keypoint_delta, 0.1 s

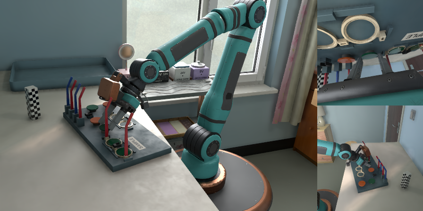R -153 492 951, -53 70 -49, 68 0 -73, 44. Camera 539, 2 40 92, 100 -4 0

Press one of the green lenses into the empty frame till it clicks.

R510486508504501497496501505
